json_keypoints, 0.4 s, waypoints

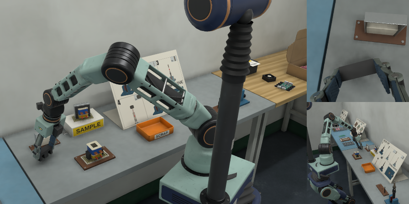R 610 207 852, 35 3 -94, 6 -100 0, 64. Camera -348 885 1675, 49 -73 -48, -82 -57 3
{"arm": {"points": [568.0, 204.0, 964.1, 607.5, 249.3, 852.0, 612.9, 165.3, 851.6]}}

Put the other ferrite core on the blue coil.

{"arm": {"points": [522.6, 173.1, 1013.6, 566.7, 207.0, 901.2, 563.2, 134.6, 901.4]}}
